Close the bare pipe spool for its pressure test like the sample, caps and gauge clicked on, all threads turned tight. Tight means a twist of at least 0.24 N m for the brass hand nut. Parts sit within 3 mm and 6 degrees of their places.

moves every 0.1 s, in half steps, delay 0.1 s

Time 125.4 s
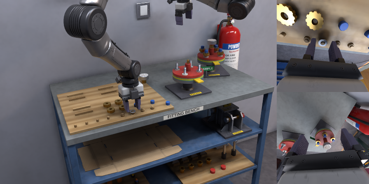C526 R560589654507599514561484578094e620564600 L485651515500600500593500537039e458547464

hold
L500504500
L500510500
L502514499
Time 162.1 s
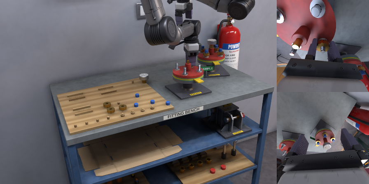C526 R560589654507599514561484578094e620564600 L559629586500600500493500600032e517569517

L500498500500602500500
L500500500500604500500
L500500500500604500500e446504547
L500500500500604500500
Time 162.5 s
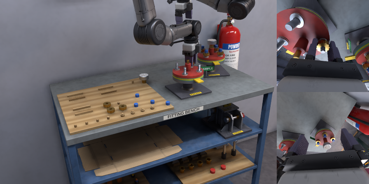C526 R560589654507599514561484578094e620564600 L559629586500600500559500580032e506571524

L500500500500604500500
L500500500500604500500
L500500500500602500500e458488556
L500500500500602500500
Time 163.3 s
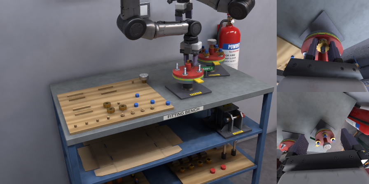C526 R560589654507599514561484578094e620564600 L558629586500600500581500441032e488567547

L500500500500604500500
L502500499500602500500
L502500499500602500500
L502500499500604500500e492466559
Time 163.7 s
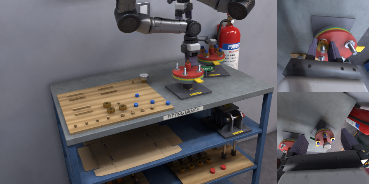C526 R560589654507599514561484578094e620564600 L558629586500600500516500401032e484561559

L502500499500604500500
L502500499500600500500
L502500499500584500500
L500500500500564500500
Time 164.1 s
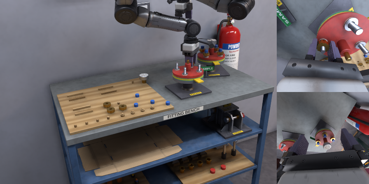C526 R560589654507599514561484578094e620564600 L558630586500600500443500418032e484554571

L500500500500548500500
L500500500500536500500
L500500500500522500500
hold
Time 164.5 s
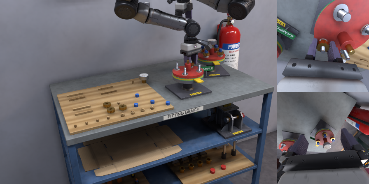C526 R560589654507599514561484578094e620564600 L558630586500600500417500444032e484550576

hold
L500500500500506500510
L500500500500504500509
hold
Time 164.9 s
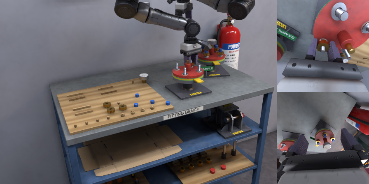C526 R560589654507599514561484578094e620564600 L558630586500600500415500447032e484550577

hold
L500496500
L500484500
L499466498500498500500
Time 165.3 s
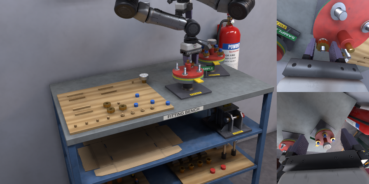C526 R560589654507599514561484578094e620564600 L558629586500600500415500448041e484550577

L494438496500484500500
L486418490500468500500e461482511
L468416479500450500500
L448430465500436500503
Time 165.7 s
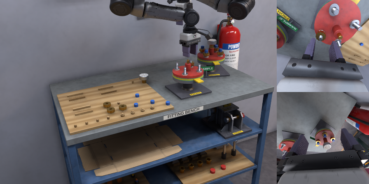C526 R560589654507599514561484578094e620564600 L556614584500600500425500434041e479547579

L430466449498428501500
L420500442498420501500
L417524439500414500500
L418536439500410500500
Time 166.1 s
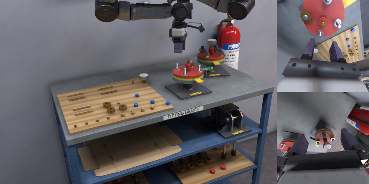C526 R560589654507599514561484578094e620564600 L541609574500600500471500404044e463551568

L419538440498408501500
L422538442500406500500
L420538442501404502500
L420538442499404503500e454496380
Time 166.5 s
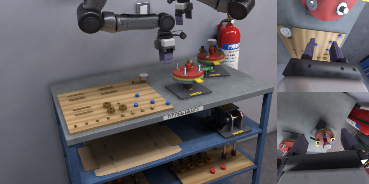C526 R560589654507599514561484578094e620564600 L523617561501600500540500409044e448556541

L420538444500402500500e457486384
L420540442500404500500e462478386
L422538442500408500500e469474394
L420538442501408502500e474468401
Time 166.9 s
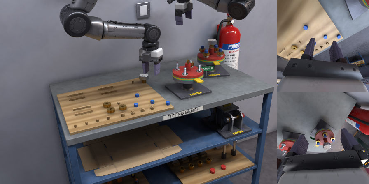C526 R560589654507599514561484578094e620564600 L506625548500600499591499459044e438554515

L420538444501414502500e477466413
L420538442500418500500e480464422
L422542444500422500500e484464432
L425546445500430500500e490468444
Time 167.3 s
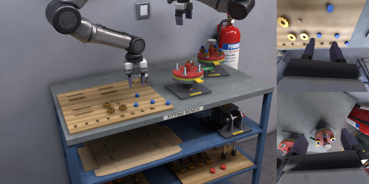C526 R560589654507599514561484578094e620564600 L488634536500600499597500522044e433547495

L434554453500442500500e497480459
L444560459500454500500e506494473
L466552475501474502500e511506488
L486538490
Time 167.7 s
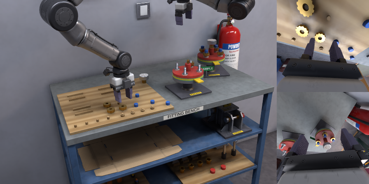C526 R560589654507599514561484578094e620564600 L475646526500600499581500559044e432542486

L497520499
L500506500
hold
hold
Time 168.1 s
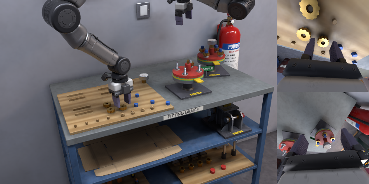C526 R560589654507599514561484578094e620564600 L474650525500600500580501560044e434544486

hold
hold
L500510500
L500520500
L500522500
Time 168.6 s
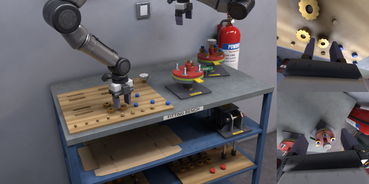C526 R560589654507599514561484578094e620564600 L474650525499600499580501560044e435544486

L500518500
hold
hold
L498500501502500499476
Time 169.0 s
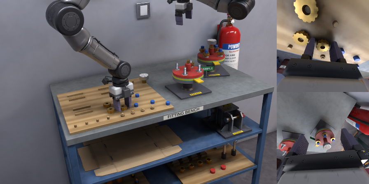C526 R560589654507599514561484578094e620564600 L474654526500600500580501560044e436546487

hold
hold
hold
hold
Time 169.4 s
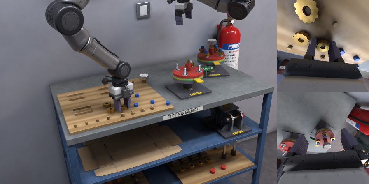C526 R560589654507599514561484578094e620564600 L474654526500600500580500560033e436546487

hold
hold
hold
L500486500
L504468501498498501500
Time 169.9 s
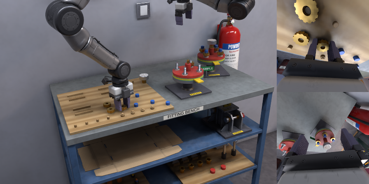C526 R560589654507599514561484578094e620564600 L474654526500600500580500560032e436546487

L525450511499492498500
L548440524499486498500
L566442533500478500500e515512499
L578448537500472500500
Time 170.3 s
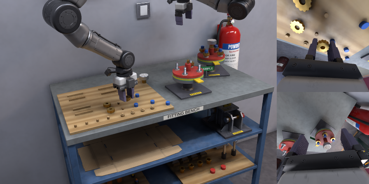C526 R560589654507599514561484578094e620564600 L481643529500600500575500566032e435544485

L583454540500466500500
L585458539500462500500
L585460541500460500500
L585462541500458500500e569544511
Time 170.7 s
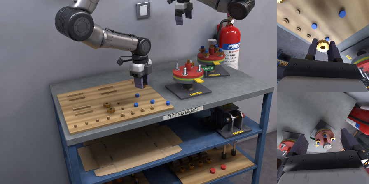C526 R560589654507599514561484578094e620564600 L499633537500600500555500583032e444551485

L585462541500458500500e576544513
L586464543500458500500e584544512
L587466541500458500500e594542515
L590466542500460500500e599536518
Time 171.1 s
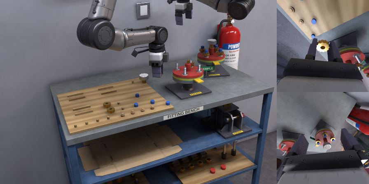C526 R560589654507599514561484578094e620564600 L518625546500600500526500597032e461561487

L588468542500462500500e600530522
L588472542500466500500e599526526
L585480541500472500500e595520532
L580490539500476500500e587514532
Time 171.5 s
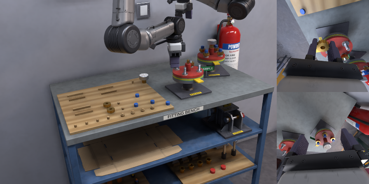C526 R560589654507599514561484578094e620564600 L535619554500600499501501600032e483568492

L558504527500486500500
L530516513
L508516504502500499500
L501508502
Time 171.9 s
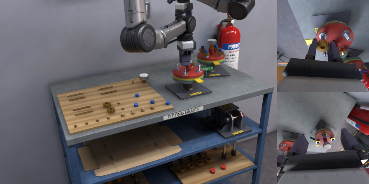C526 R560589654508599514561484578094e620564600 L547619560500600499490501599032e496570497

hold
L499502498
hold
hold
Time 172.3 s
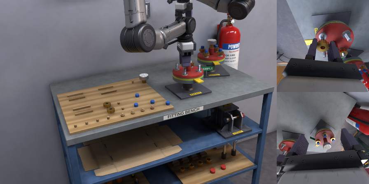C526 R560589654507599514561484578094e620564600 L547621561501600500490500599032e496570497

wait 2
L499502503
L499504503
L500506500
L500506500
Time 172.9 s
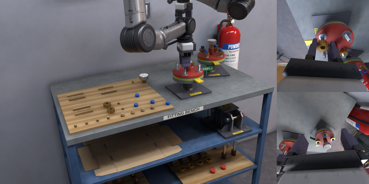C526 R560589654507599514561484578094e620564600 L547621561501600500490500599032e496570497

L500508500
L500510500
L500512500
L500512500
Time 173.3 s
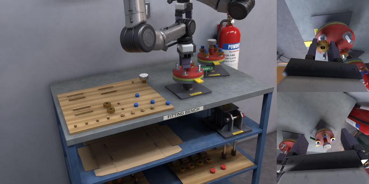C526 R560589654507599514561484578094e620564600 L547623561501600500490500599032e496570497

L500510500
L500510500
L500510500
L500510500
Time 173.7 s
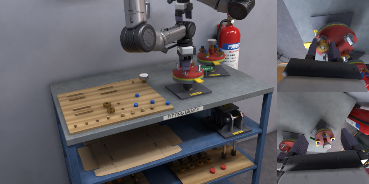C526 R560589654507599514561484578094e620564600 L547626561501600500490500599032e496570497

L500510500
L500508500
L500504500
hold
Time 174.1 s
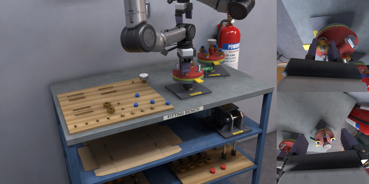C526 R560589654507599514561484578094e620564600 L547628561501600500490500599032e496570498

hold
L500502500500546500500e468506530
L500502500500590500500
L500502500500606500500e437506563
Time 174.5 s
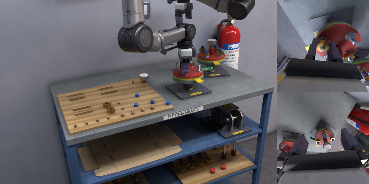C526 R560589654507599514561484578094e620564600 L547628561501600500513500599032e494571500

L500502500500608500500
L500502500500610500500
L500502500500610500500e450494571
L499502498500608500500
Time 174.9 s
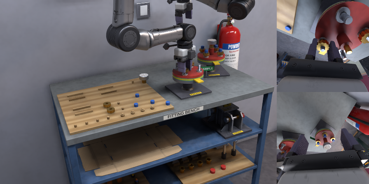C526 R560589654507599514561484578094e620564600 L547628561500600500581500559032e482571514

L499502498502608499500
L499502498502608499500e465486577
L497502499500608500500
L497502499500608500500
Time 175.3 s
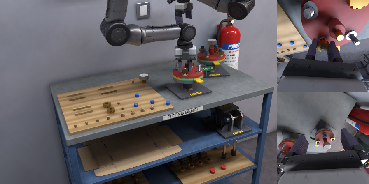C526 R560589654508599514561484578094e620564600 L548628561500600500598500481032e473569530

L497502499500608500500e482474578
L497502499500608500500
L497502499500610500500
L497502499500608500500e497466581
